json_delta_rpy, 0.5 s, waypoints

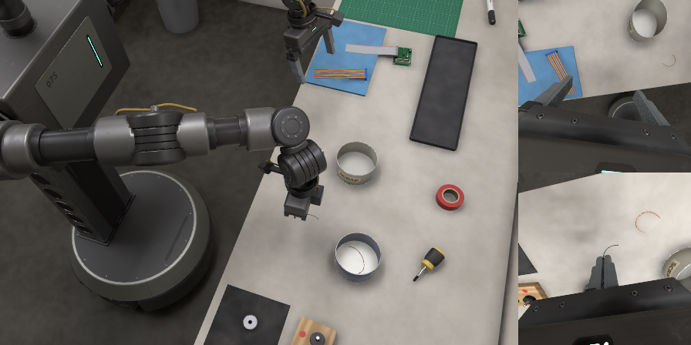R 677 -66 72, 0 0 -100, -5 100 0, 2. L 604 280 176, 28 -9 -96, -35 -94 -2, 110. Camera 817 -546 1088, -23 46 -86, 94 34 -6

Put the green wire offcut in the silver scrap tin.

{"right": {"position": {"x": 60.1, "y": 153.0, "z": 11.0}, "rotation": {"roll": 9.4, "pitch": -28.4, "yaw": 14.0}, "grip": 0.05}, "left": {"position": {"x": 0.3, "y": 0.0, "z": -0.3}}}
